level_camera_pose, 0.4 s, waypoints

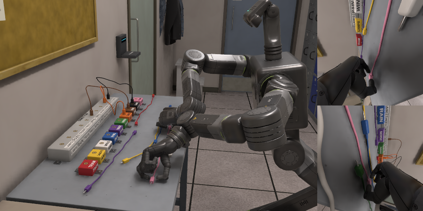R 51 549 1318, 12 67 73, -99 0 17, 11, tips 17 28 107, 18 64 108, 7 43 75, -10 40 66, -22 39 60. L -18 551 892, -12 67 -73, 99 0 -16, 11, tips 17 -28 106, 18 -63 108, 7 -44 74, -10 -40 66, -21 -39 59. Base. Camera 1376, 0 32 95, 100 -1 0
R513637580512567573401500517011t500500500i500500500m500500500r500500500l500500500 L495638473488567427599500484011t500500500i500500500m500500500r500500500l500500500 B500500500

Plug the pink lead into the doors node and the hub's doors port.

R513638579512567573401500517002t500505500i501492500 L495638473488567427599500484002t500495500i501508500m500500499
